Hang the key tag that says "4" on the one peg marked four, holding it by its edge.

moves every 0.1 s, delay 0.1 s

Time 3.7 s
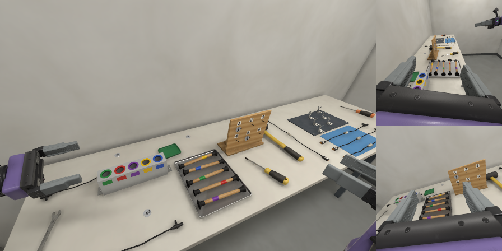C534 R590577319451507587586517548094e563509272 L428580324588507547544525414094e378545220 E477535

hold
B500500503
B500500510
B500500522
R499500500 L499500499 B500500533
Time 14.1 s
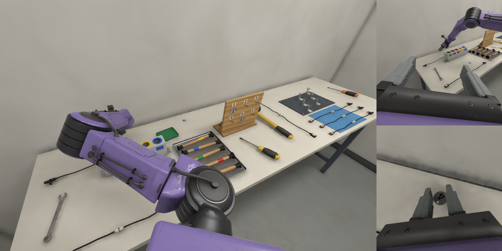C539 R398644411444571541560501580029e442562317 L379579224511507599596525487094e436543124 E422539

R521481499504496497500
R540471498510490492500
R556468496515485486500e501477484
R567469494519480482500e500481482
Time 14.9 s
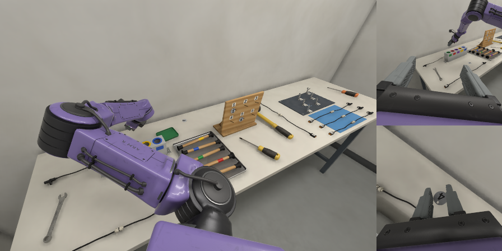C539 R428629409449572546529464589029e442552310 L379579224511507599596525487094e436543124 E422539

R576485493519477478500e501502505
R576487493519477478500e502503510
R576488493519476477500e503507517
R577490494518476477500e508501523
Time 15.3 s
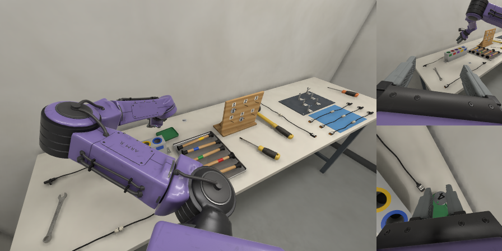C539 R455623406454574550493441580029e442552310 L379579224511507599596525487094e436543124 E422539

R577490494518476476500e515496529
R578492495517476476500e521491534
R578493494517475475500e525490537
R578494494516475474500e528494539
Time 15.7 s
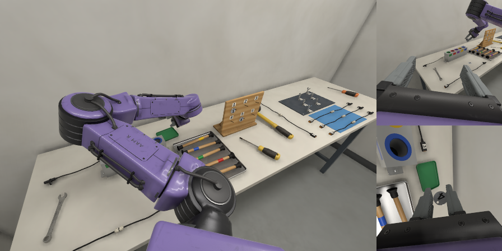C539 R478620404459574554458433561029e447551320 L379579224511507599596525487094e436543124 E422539

R577495495516475474500e531496540
R576497496516475473500e534499540
R576497497515474472500e541500541
R576499498515473471500e544501539
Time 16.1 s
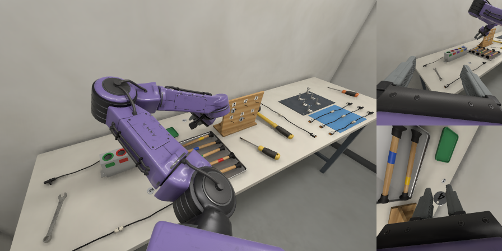C539 R506617403465574557424442530029e457549334 L379579224511507599596525487094e436543124 E422539

R576500499514473471500e547504537
R573502500514473470500e548507533
R570503503513474470500e548509529
R565506507513474469500e546509524
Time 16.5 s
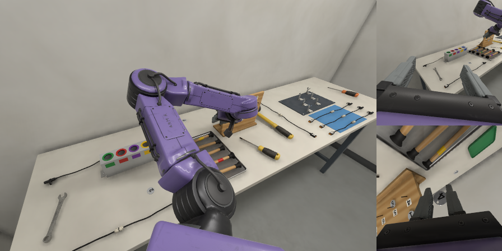C539 R536617402473575561404475488029e474550347 L379579224511507599596525487094e436543124 E422539

R558509510512475470500
R542510512510479475500
R527510513507484481500e518514510
R512506510504491489500e508506504
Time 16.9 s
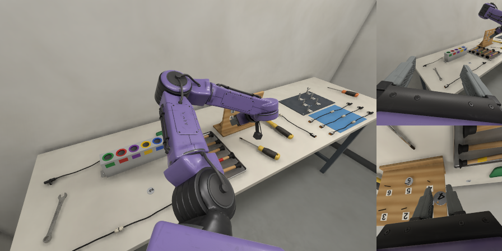C539 R557620405479574564411512457029e489555355 L379579224511507599596525487094e436543124 E422539

hold
hold
hold
hold
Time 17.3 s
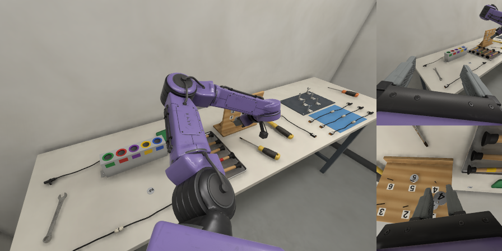C539 R560622407481574565416522451029e492556357 L379579224511507599596525487094e436543124 E422539

R500507504
R501514507
R503522510
R504526511
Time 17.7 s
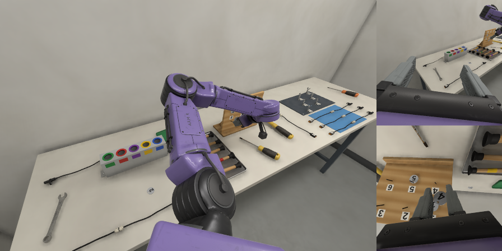C539 R560624408481574565416522451029e492557357 L379579224511507599596525487094e436543124 E422539

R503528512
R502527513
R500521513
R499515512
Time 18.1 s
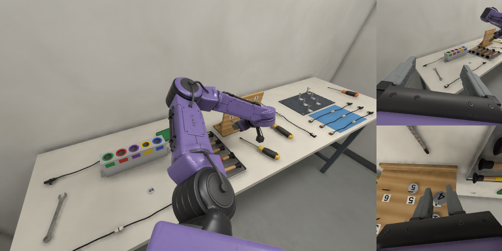C539 R561632412481574565416522451029e496561359 L379579224511507599596525487094e436543124 E422539

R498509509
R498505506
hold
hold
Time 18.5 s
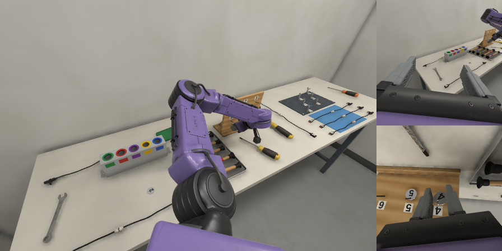C539 R561638416481574565416522451029e497562359 L379579224511507599596525487094e436543124 E422539

hold
R500499499498501498500
R500499499496501497500
R500499499495501496500
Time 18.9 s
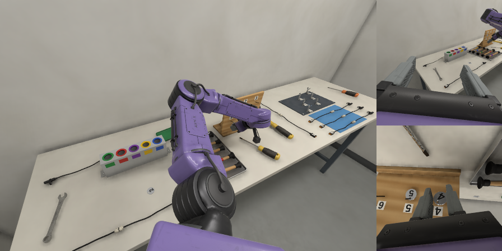C539 R561638416483575564416523451029e497562359 L379579224511507599596525487094e436543124 E422539

R500499500495501497500
R500500500496501498500
hold
R499500500
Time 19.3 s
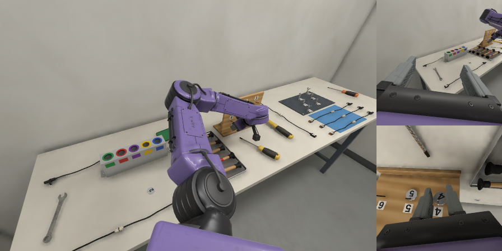C539 R561637416486579560416523451029e495563359 L379579224511507599596525487094e436543124 E422539

hold
hold
hold
R500501501
R500501503
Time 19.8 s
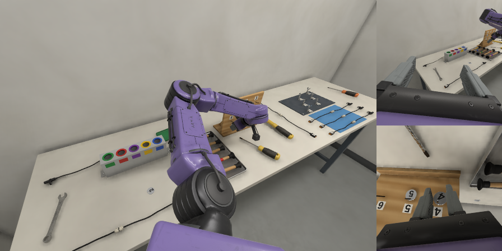C539 R561637416486579560416523451029e494563359 L379579224511507599596525487094e436543124 E422539

R499502505
R497502506
R496503508
R495502509
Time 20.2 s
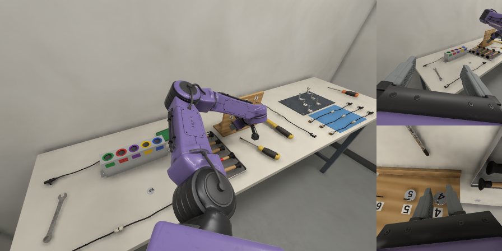C539 R560638418486579560416523451029e494563359 L379579224511507599596525487094e436543124 E422539

R495503510
R496503509
hold
hold
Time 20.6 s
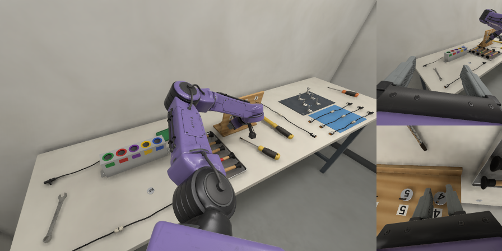C539 R558639421486579560416522451029e494563359 L379579224511507599596525487094e436543124 E422539

R500500500
hold
hold
R500500500500500500526
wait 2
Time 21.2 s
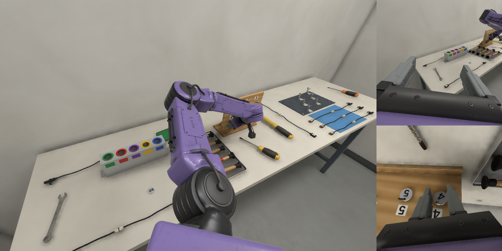C539 R558639422486579560416523451047e494563359 L379579224511507599596525487094e436543124 E422539

hold
hold
hold
R502499496
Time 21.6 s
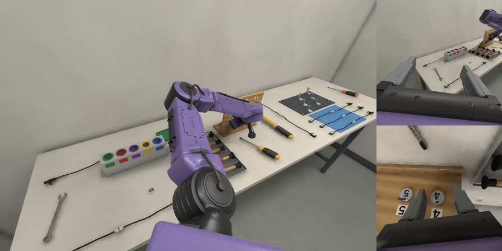C539 R558639422486579560416523451055e494563359 L379579224511507599596525487094e436543124 E422539

R505497491
R509490482
R514479472
R517470465
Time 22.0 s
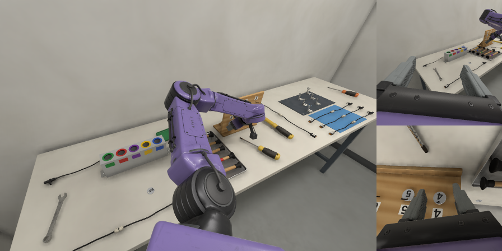C539 R560638419486579560416523451055e494563359 L379579224511507599596525487094e436543124 E422539

R518462463
R515464468
R512471475
R508482484
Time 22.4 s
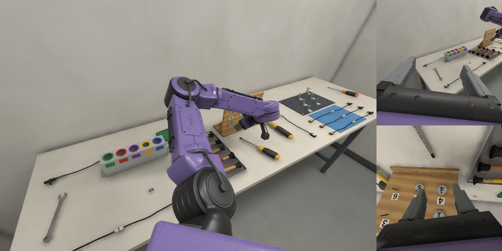C539 R566626407486579560416523451055e494559358 L379579224511507599596525487094e436543124 E422539

hold
hold
R500500500
hold
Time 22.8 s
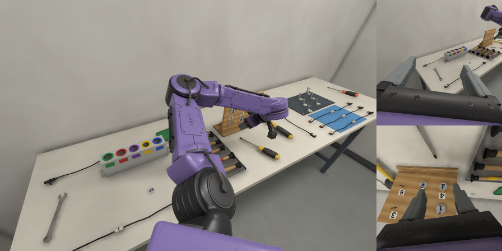C539 R568622402486579560416523451055e495557358 L379579224511507599596525487094e436543124 E422539

hold
hold
hold
hold
